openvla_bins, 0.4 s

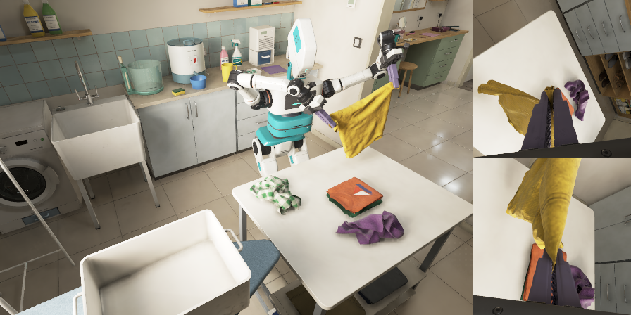R 454 -156 1308, 73 62 27, 37 -3 -93, 3. L 788 -355 1368, 11 99 -9, 1 -9 -100, 5. Base. Camera 952, -3 -82 -57

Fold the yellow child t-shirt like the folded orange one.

117 106 101 106 126 161 0 128 138 139 129 89 135 0 128 128 128
